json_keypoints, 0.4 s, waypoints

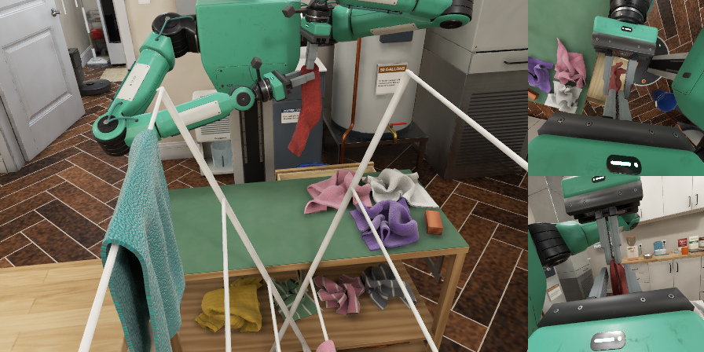R 309 154 1130, -17 96 21, 98 17 0, 30. L 309 158 1158, 2 -14 -99, -99 -16 0, 3. Base. Camera 1498 -81 1531, -85 7 -53, 10 99 -4
{"right": {"points": [329.4, 38.4, 1104.6, 284.1, 149.6, 1129.6, 333.6, 158.4, 1129.8]}, "left": {"points": [306.2, 174.7, 1277.3, 297.4, 156.2, 1158.5, 320.3, 159.8, 1158.5]}, "base": [0.0, 0.0, 0.000]}

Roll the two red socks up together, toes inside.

{"right": {"points": [329.3, 38.3, 1104.5, 291.3, 150.7, 1129.7, 326.1, 156.9, 1129.8]}, "left": {"points": [306.3, 174.0, 1277.1, 297.8, 155.3, 1158.3, 320.4, 158.9, 1158.3]}}
